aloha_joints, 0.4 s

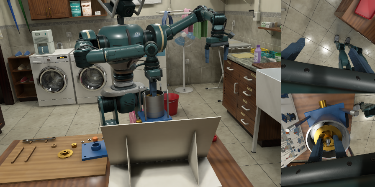R joints 88 16 -85 84 -92 94 -11, 481 -21 1078, 0 0 -100, -98 18 0, 27. L joints -19 116 21 105 114 -84 23, 395 406 1168, 0 0 -100, 0 -100 0, 110. Torso joints 496. Base. Camera 1488 -484 1463, -88 35 -33, 39 92 -6
[-0.324, 2.016, 0.367, 1.838, 1.982, -1.471, 0.400, 1.00, 1.540, 0.273, -1.480, 1.474, -1.603, 1.647, -0.195, 0.24, 0.496, 0.000, 0.000, 0.000]

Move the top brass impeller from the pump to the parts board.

[-0.323, 2.016, 0.367, 1.839, 1.981, -1.472, 0.400, 1.00, 1.550, 0.273, -1.475, 1.473, -1.595, 1.657, -0.194, 0.00, 0.496, 0.000, 0.000, 0.000]
